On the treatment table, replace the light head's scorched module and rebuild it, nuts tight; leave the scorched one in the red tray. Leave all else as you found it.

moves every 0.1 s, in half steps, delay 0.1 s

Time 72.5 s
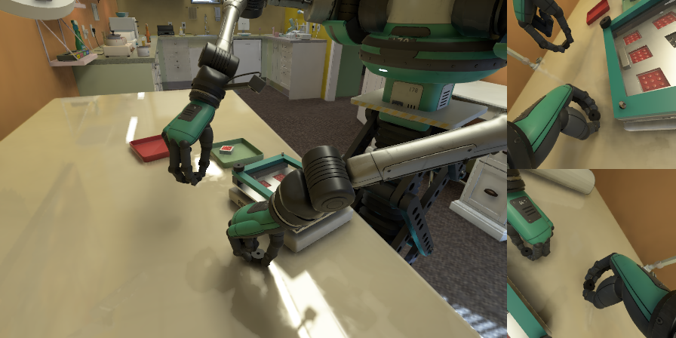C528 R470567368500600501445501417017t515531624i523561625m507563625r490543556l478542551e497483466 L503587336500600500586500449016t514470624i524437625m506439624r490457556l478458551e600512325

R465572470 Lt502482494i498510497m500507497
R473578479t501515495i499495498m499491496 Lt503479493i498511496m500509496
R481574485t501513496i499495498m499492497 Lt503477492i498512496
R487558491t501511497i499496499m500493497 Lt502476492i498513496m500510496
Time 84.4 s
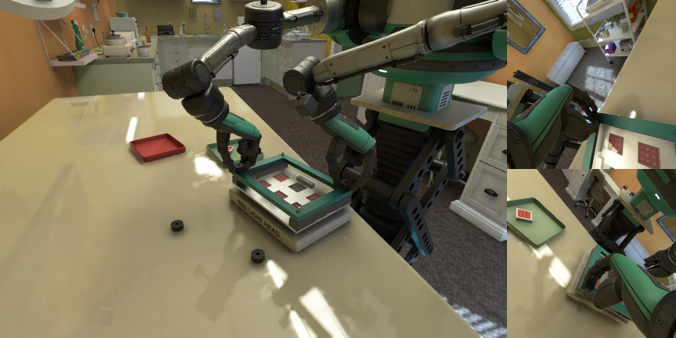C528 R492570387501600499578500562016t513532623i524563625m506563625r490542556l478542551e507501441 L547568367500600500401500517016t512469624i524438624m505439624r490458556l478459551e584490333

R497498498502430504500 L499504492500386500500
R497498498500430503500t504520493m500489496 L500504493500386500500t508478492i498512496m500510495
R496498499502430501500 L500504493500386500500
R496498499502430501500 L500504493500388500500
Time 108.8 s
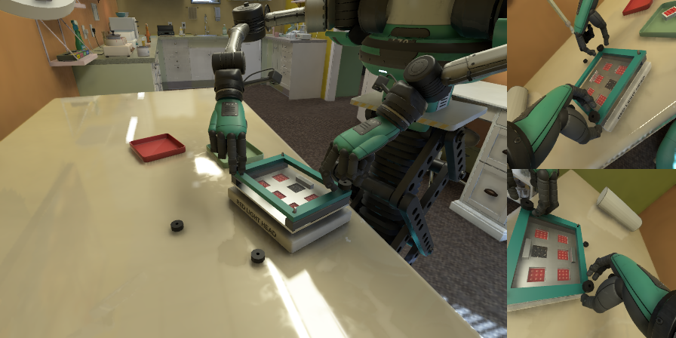C528 R491569387500600500503500400037t515521624i524573625m506572625r490540566l478540559e498501492 L545567365500600500599500517036t515479624i524428625m506428625r490460566l479460559e624482315

R498500506
hold
R499498502
hold
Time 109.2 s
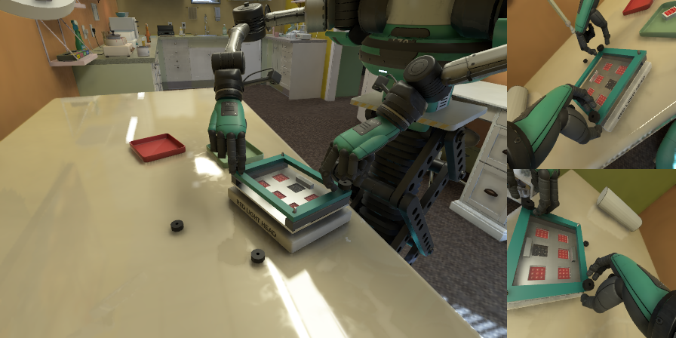C528 R491569388500600500503500400037t515521624i524573625m506572625r490540566l478540559e498501493 L545567365500600500599500517036t515479624i524428625m506428625r490460566l479460559e624482315

hold
R500500500500498500500 L500500500500498500500m500501500
R500500500500496500500t500506500i500495500m500494500 L500500500500496500500t500494500i500506500m500506500e504512498
R500500500500494500500t500511500i500489500m500489500 L500498497500494500500t500489500i500511500m500510500e506520499
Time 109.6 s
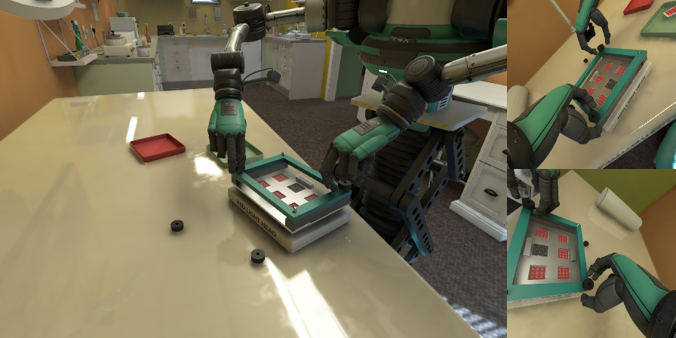C528 R491569388500600500504500400037t515521624i524573625m506572625r490540566l478540559e498501493 L545568365500600500598500518036t515479624i524428625m506428625r490460566l479460559e624482315

R501498498500488500500t500508500i500492500m500493500 L500500497500490500500t500494500i500502500m500502500e500520500
R500500500500476500500t500506499i499498500m500498499r500500499 L500500497500476500500t500501500i500501500m500501500e488514499
R499500502500460500500t501513496i499496498m500495497r500500497l501500498 L497498498500462500500t500503500i500503500m500503500
R499500502500436500500t502520493i499492497m500492496 L498500499500438500500t501491498i499506499m500506499r500500499
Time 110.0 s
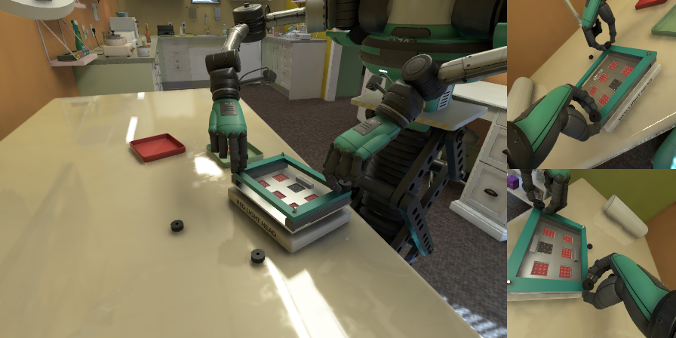C528 R491569388500600500518500402021t516529624i524565625m506565625r490540566l478540559e498501492 L545567364500600500595500531025t515474624i524433625m506433625r490460566l479460559e624486315

R498498499500414500500t501516495i499492498m500493498r500500497l501500497 L498500499498418499500t502480495i499510498m500509497r500500497l500500498
R498498499500402500500t501516494i499491497m500492497r500500497 L498500499498404499500t503474491i498510496m500510495e399516529
R498498499499396502500t501518494i498490497m499490497l500500498 L495500497498398499500r500500497l501500497
R498500499499398502500t501519493m499490496r500500497l500500498 L493500495498394499500t504475492i499510497m500508497r500500497e411530540
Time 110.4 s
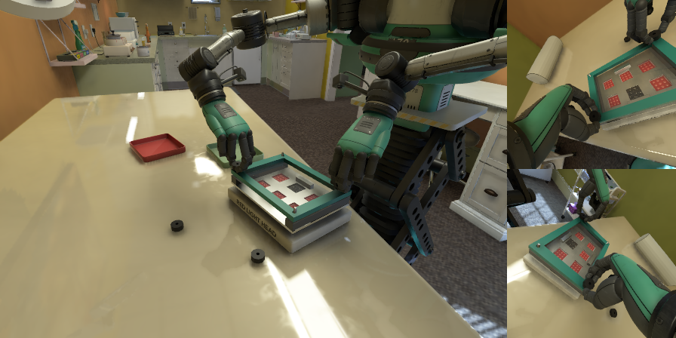C528 R491569388500600500573500432017t516532623i524565625m506564624r490540562l479540556e497505481 L546568365500600501559499580016t513471624i523439624m506440623r490460563l478460557e609490318

R498498499502406501500t501520493i498488497m499489496l500500498 L495500497498394499500l501499498e415506545
R497498500502414501500t501521493m500489496r500500497l500501498 L496502495498394499500r500500497l500500498e418468550
R497498500502422501500 L495502494497394498500t507475491l500500498e426446553
R497500500500426503500r500501498l500501498 L496502492497394498500t508475492i498508497m499507497r500499497l500500498e445454547
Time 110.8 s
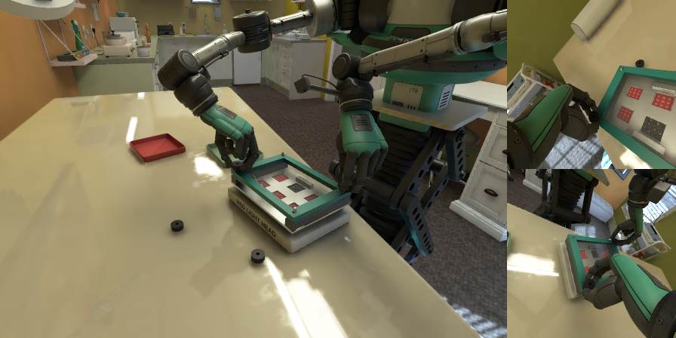C528 R491569388501600499600499493017t516532623i523564625m505563625r490540559l479540553e499506461 L546567365500600501486499599016t511471624i524441624m506440624r490460560l479460555e591490327

R497500500500426503500 L496502492498392499500t508476492i498507497r500499497l500499498e467484530
R497500500502426501500 L494502491500392500500t509477492m499506497l500499498
R497500500503428502500m500488495r499501499l500501499 L497502493500394500500i499508497r500499498l500499498
R497500500502428501500 L499502494498394499500t506477492i499511497m500507497
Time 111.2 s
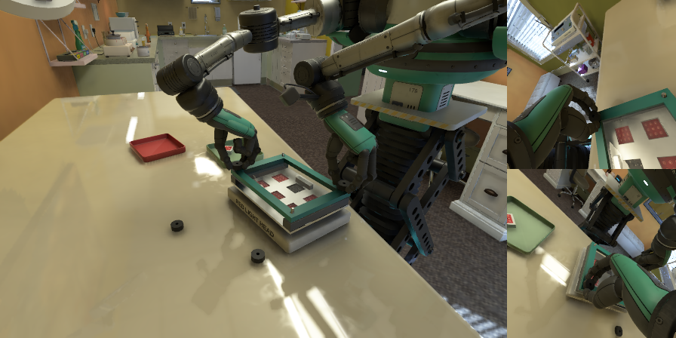C528 R491569388501600499589500546017t515532624i523563625m506564625r490541557l478541552e504504447 L545567365500600500420499560016t514470624i523438625m505440624r490460557l478459552e583486334

R497500500502428501500 L499502494498392499500t506476492m500508497r500498499l500499499
R497500500500428503500t502521492r500501499 L500502493500392500500
R497500500500428503500 L500504493500394500500i498511496e538512470
R497500500502428501500 L502504494500394500500t505478492m500507497
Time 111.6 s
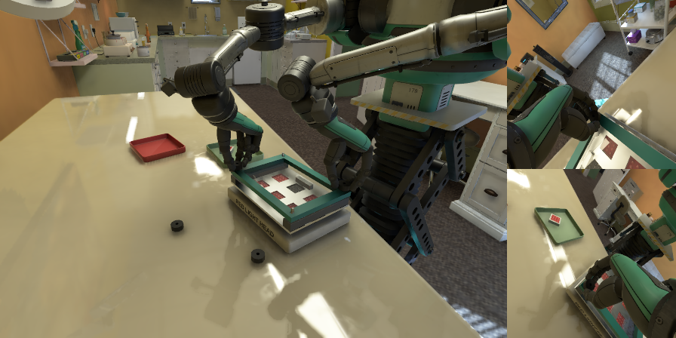C528 R491569388500600500553500585017t514532624i523563625m506564625r490542556l478542551e508502439 L545567365500600500401500487016t514470624i524439625m505440624r490458556l478458551e586492331

R496502502502428501500e497468500 L502504494500392500500t505479493i498510496
R498502503500426500500 L502504494500392500500e574518457
R498502503500422500500t505522492i499492497 L502502497502394501500t506478493
R498502503500414500500 L502502497502394501500t506477492i499512496m500508497
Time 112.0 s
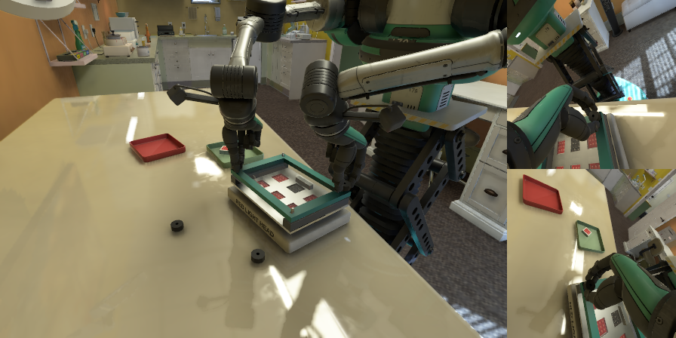C528 R491569388501600500500500600017t512531624i523561624m506563625r490542556l478542551e507497439 L545567365500600500439500421016t514470624i523438625m505440624r490458556l478458551e598494323

R498502503499404502500t506523491 L504502498500392500500
R498502503499396502500 L504502498500392500500
R498502503500394500500 L504502501500394500500m500509496
R498502503500396500500 L504500501500400500500t505478492e584476485
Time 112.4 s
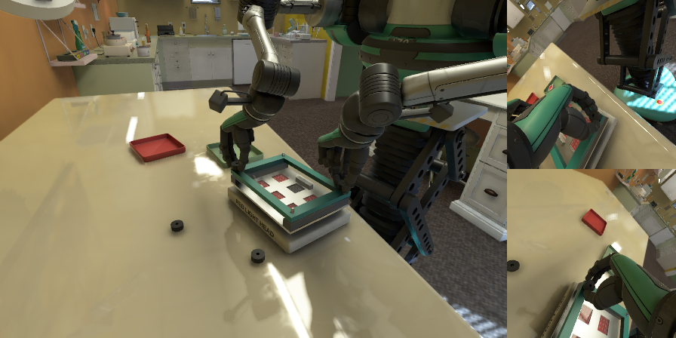C528 R491569388500600500434500575017t514530624i523561624m506562624r490542556l478542551e504490445 L544567364500600499513499401016t514469624i524438625m505439624r490458556l478458551e616494316

R498502503500402500500 L504498501500406500500
R498500503500402500500 L503496502502420501500
R498502503498396499500i500494498m500492496 L504494505500440503500
R499500504498392499500 L504494505502462501500t505479493m500509496
